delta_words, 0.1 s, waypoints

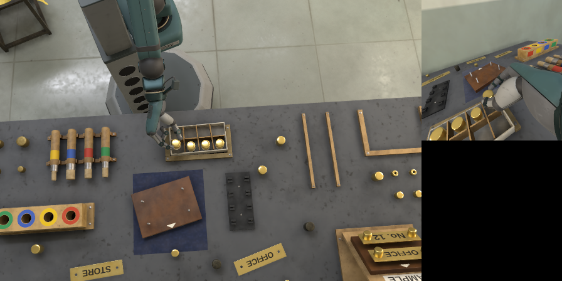R -102 1126 310, 61 62 -50, -63 0 -77, 12, tips 15 28 124, 15 65 125, 6 44 64. Base. Camera 1207, 1 96 27, 100 -1 0

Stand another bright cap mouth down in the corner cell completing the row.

R down 7 tipaway 0 close 12t501506499i501493498m500500500 B499500501
